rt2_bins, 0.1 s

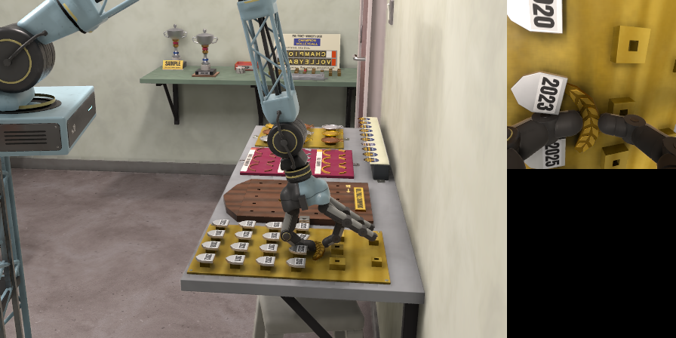R 715 -30 13, 28 -6 -96, 94 -18 29, 15, tips 0 -22 158, 30 120 161, 0 17 159, -30 124 158. Base. Camera 469 -1408 651, 6 95 -30, 100 -7 0

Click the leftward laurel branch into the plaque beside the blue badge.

0 128 128 128 128 128 128 254 128 129 128 128 126 129 128 128 128 128 127 129 128 128 128
